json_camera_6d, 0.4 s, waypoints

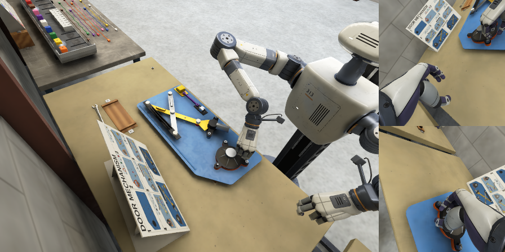R 246 125 913, -6 63 77, -26 74 -63, 12, tips 15 26 125, 16 62 125, 6 43 74, -10 40 66, -22 39 59. L 389 270 668, -6 63 77, 100 2 6, 47, tips 15 -16 124, 24 -78 125, 6 -78 125, -10 -41 66, -21 -39 60. Base. Camera 826, 6 -63 -77
{"right": {"position": [0.246, 0.125, 0.913], "rotation": [0.964, 0.238, -0.117, -0.258, 0.736, -0.626], "gripper": 0.012, "thumb": [0.015, 0.026, 0.125], "index": [0.016, 0.062, 0.125], "middle": [0.006, 0.043, 0.074], "ring": [-0.010, 0.040, 0.066], "little": [-0.022, 0.039, 0.059]}, "left": {"position": [0.389, 0.270, 0.668], "rotation": [-0.022, -0.776, 0.630, 0.998, 0.022, 0.061], "gripper": 0.047, "thumb": [0.015, -0.016, 0.124], "index": [0.024, -0.078, 0.125], "middle": [0.006, -0.078, 0.125], "ring": [-0.010, -0.041, 0.066], "little": [-0.021, -0.039, 0.060]}, "base": [0.000, 0.000, 0.000]}

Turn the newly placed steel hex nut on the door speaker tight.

{"right": {"position": [0.255, 0.131, 0.909], "rotation": [0.964, 0.238, -0.117, -0.258, 0.738, -0.624], "gripper": 0.014, "thumb": [0.015, 0.026, 0.125], "index": [0.015, 0.069, 0.126], "middle": [0.006, 0.043, 0.074], "ring": [-0.010, 0.040, 0.066], "little": [-0.021, 0.039, 0.058]}, "left": {"position": [0.389, 0.270, 0.668], "rotation": [-0.022, -0.777, 0.630, 0.998, 0.022, 0.061], "gripper": 0.046, "thumb": [0.015, -0.016, 0.124], "index": [0.024, -0.078, 0.125], "middle": [0.006, -0.078, 0.125], "ring": [-0.010, -0.041, 0.066], "little": [-0.021, -0.039, 0.060]}, "base": [0.000, 0.000, 0.000]}
